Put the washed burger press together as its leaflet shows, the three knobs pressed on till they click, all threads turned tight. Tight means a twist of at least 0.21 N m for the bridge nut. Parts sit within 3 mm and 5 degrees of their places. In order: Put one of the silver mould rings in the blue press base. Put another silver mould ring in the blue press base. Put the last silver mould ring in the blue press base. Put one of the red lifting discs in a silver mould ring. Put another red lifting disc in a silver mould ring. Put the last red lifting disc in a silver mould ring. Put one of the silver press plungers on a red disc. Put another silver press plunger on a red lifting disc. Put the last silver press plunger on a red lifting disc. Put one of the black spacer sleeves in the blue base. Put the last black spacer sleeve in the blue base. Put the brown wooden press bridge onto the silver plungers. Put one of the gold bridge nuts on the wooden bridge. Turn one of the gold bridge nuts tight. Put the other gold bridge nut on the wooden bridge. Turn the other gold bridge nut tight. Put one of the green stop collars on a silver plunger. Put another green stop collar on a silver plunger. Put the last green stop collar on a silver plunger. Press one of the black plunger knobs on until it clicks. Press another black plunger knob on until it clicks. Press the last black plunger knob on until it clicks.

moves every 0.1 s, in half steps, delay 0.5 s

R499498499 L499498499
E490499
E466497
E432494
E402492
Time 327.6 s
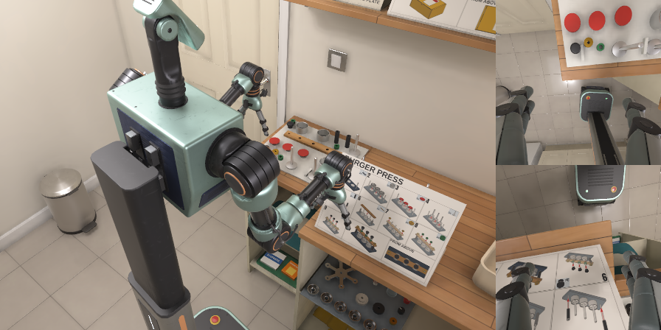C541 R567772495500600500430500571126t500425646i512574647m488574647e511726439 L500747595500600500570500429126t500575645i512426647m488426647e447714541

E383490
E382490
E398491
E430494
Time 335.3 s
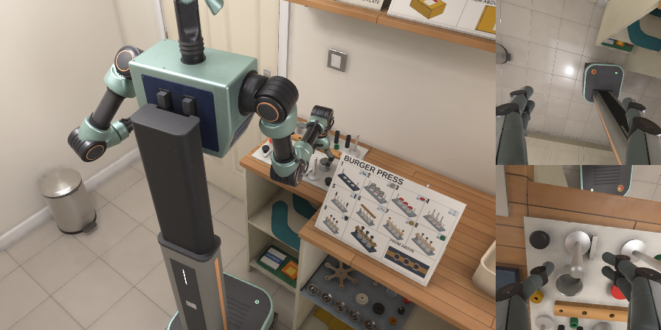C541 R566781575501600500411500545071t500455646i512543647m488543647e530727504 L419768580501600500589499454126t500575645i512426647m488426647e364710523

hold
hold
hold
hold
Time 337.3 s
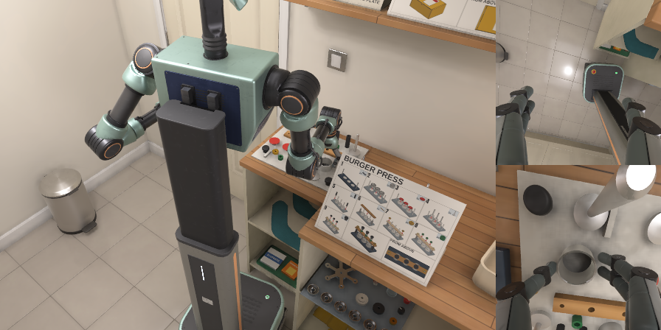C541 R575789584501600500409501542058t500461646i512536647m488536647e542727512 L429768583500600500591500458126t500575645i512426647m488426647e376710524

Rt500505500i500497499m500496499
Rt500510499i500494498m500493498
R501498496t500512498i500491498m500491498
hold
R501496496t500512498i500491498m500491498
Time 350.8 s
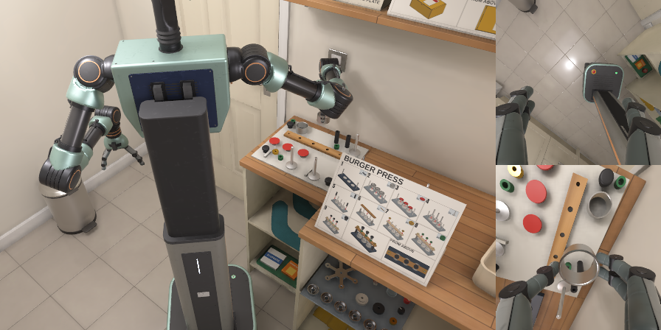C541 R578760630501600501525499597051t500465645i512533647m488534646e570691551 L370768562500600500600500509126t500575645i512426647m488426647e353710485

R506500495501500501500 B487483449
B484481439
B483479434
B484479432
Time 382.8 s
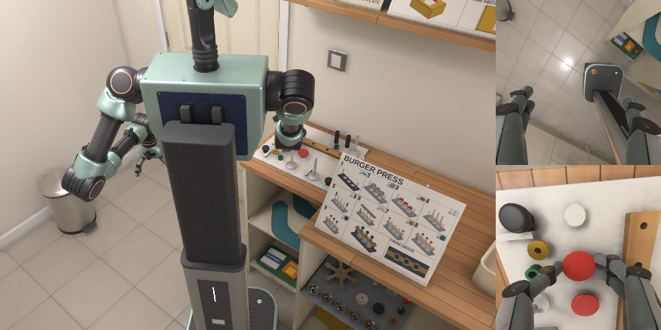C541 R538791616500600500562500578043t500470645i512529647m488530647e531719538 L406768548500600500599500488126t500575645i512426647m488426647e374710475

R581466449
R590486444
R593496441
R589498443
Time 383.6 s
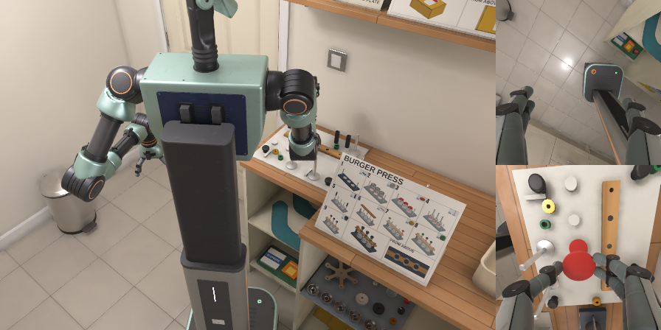C541 R557766604500600500562499578043t500469646i512529647m488530647e546723526 L406768548500600500599500488126t500575645i512426647m488426647e374710475

R590498441
R590498441
R587498444
R589498443
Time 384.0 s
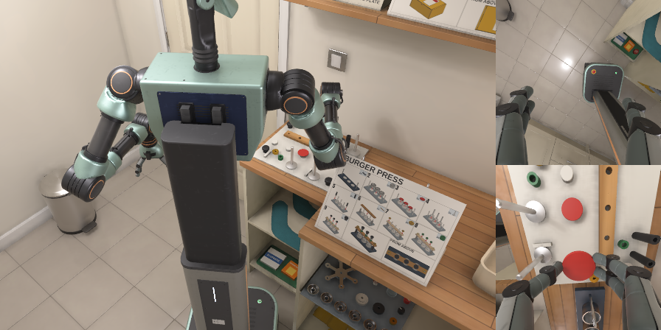C541 R577766591500600500562500578043t500469646i512529647m488530647e566720513 L406768548500600500599500488126t500575645i512426647m488426647e374710475

R587498441
R587498441
R589498443
R587502444503500500500
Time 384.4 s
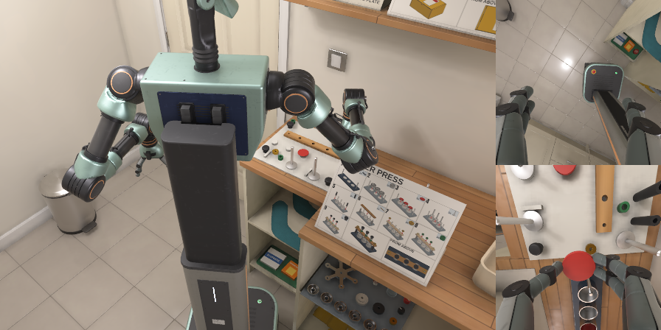C541 R594766580500600500562500578043t500469646i512529647m488530647e585709500 L406768548500600500599500488126t500575645i512426647m488426647e374710475

R582520448
R573538453
R550556466
R525562481
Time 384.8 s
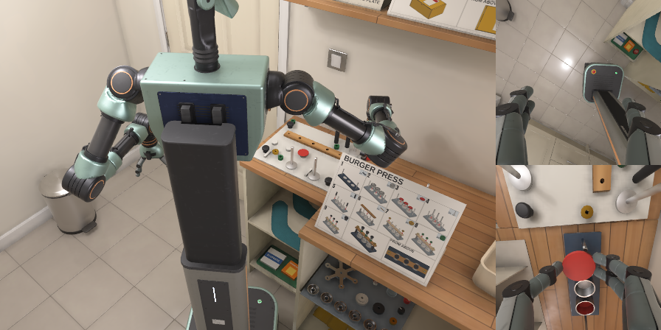C541 R616767566500600500562500578043t500469646i512529647m488530647e599691490 L406768548500600500599500488126t500575645i512426647m488426647e374710475

R506538492
R497512498
hold
hold
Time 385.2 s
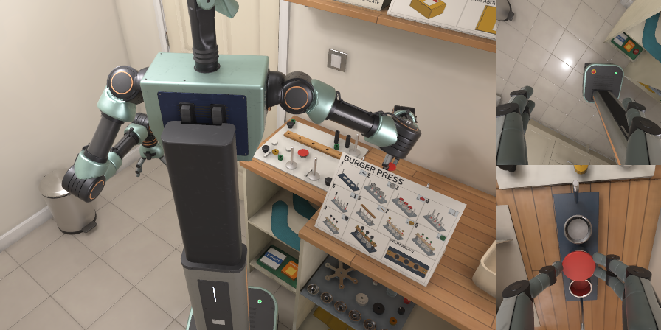C541 R634771555500600501562499578043t500469646i512529647m488530647e604682487 L406768548500600500599500488126t500575645i512426647m488426647e374710475

hold
hold
hold
R497496500
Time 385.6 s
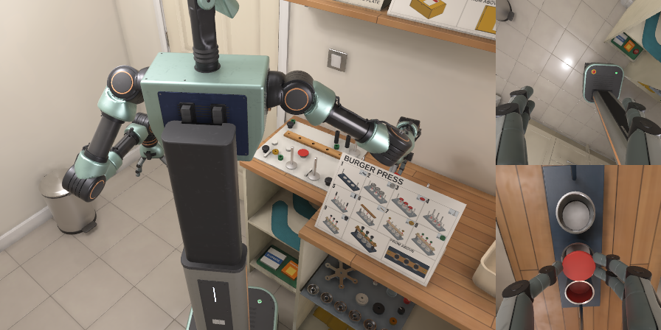C541 R638780552500600501562499578043t500469646i512529647m488530647e600690489 L406768548500600500599500488126t500575645i512426647m488426647e374710475

hold
hold
hold
R497504500498500499500i500493499m500492498
R496510502497500498500
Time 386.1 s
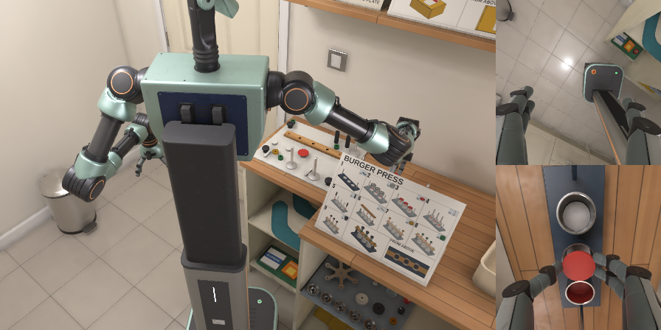C541 R638780552500600501562499578043t500469646i512529647m488530647e600691489 L406768548500600500599500488126t500575645i512426647m488426647e374710475

R496512499
R497508500t500507498i500495499m500494498
R498504499t500502500i500498500m500498500
Rt500499500i500501500m500501500
Rt500498500i500502500m500502500
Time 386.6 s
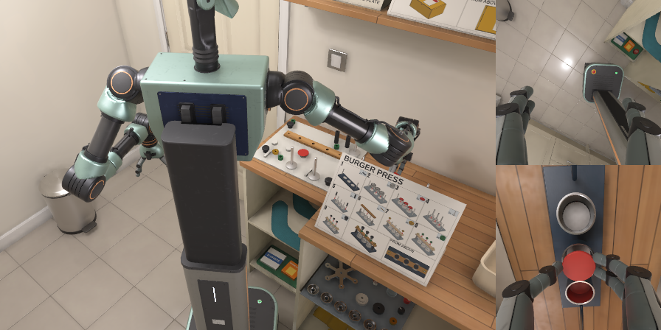C541 R637780552500600501562499578043t500469646i512529647m488530647e599691489 L406768548500600500599500488126t500575645i512426647m488426647e374710475

R498498499t500497500i500504500m500503500
Rt500496500i500504500m500504500
Ri500504500m500504500
hold
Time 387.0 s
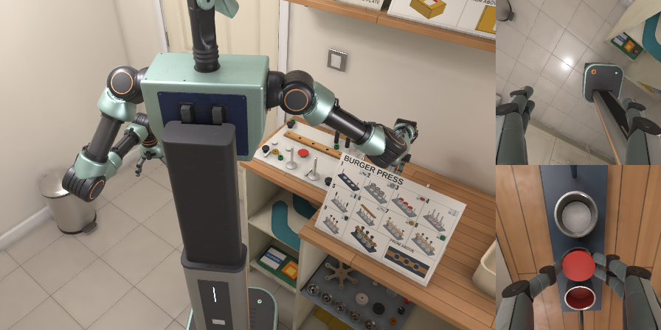C541 R637783553501600500562500578043t500469646i512529647m488530647e598694490 L406768548500600500599500488126t500575645i512426647m488426647e374710475

Rm500501500
hold
hold
hold
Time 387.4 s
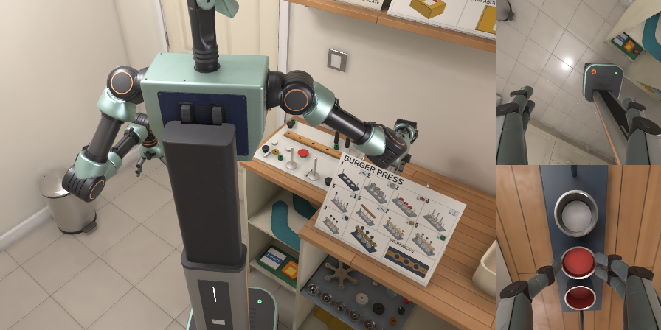C541 R637783552501600500562500578050t500466646i512532647m488533647e598694490 L406768548500600500599500488126t500575645i512426647m488426647e374710475

R488476509t500496500i500504500m500504500
R473458522500498500500
R448464540500494500500
R429478558500490500500
R421490568500490500500
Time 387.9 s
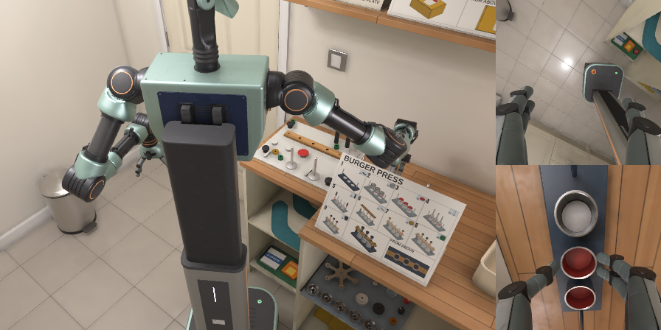C541 R637783552501600500562500578054t500464646i512535647m488535647e598694490 L406768548500600500599500488126t500575645i512426647m488426647e374710475

R417496570500490500500
R417498570500488500500
R420498566500486500500
R418498568499486502500
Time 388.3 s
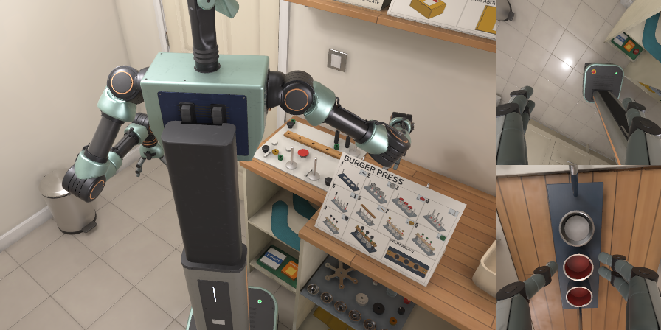C541 R631777557501600500560499580061t500460646i512538647m488538647e599692490 L406768548500600500599500488126t500575645i512426647m488426647e374710475

R421498565500486500500
R421498565500486500500
R415498566502486501500
R415498560502486501500
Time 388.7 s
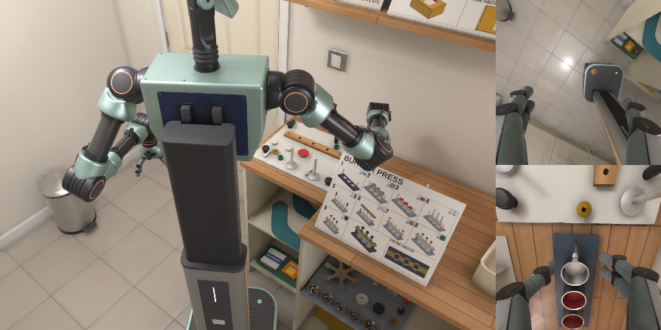C541 R614776573501600500553499584061t500460646i512538647m488539647e590704498 L406768548500600500599500488126t500575645i512426647m488426647e374710475

R412500553500486500500
R406498545500486500500
R402498534500488500500
R400504523500490500500
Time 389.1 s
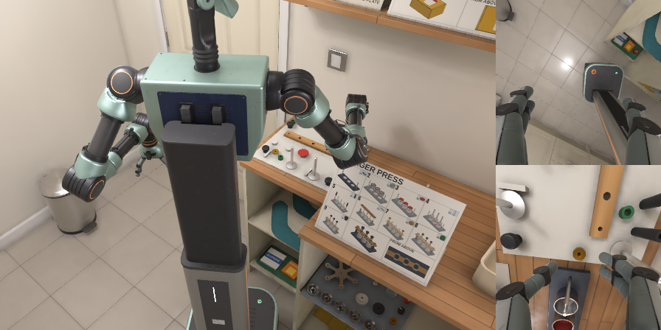C541 R599776586501600500545500589061t500460646i512538647m488539647e576714511 L406768548500600500599500488126t500575645i512426647m488426647e374710475

R404512516500490500500
R425528507500492500500
R449542503502494501500
R477532500
